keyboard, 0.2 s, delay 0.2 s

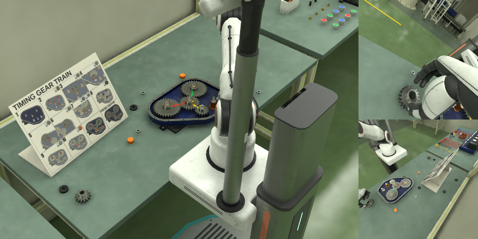R 273 1261 1695, 0 100 -1, 60 0 -80, 56, tips 21 28 177, 34 105 178, 9 105 178, -14 57 94, -30 55 84. Base. Camera 1322, 0 67 74, 100 0 0

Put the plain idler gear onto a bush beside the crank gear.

> a1 f10 s1 x6 thumb 0 5 0 index 0 -4 0 middle 0 -5 0
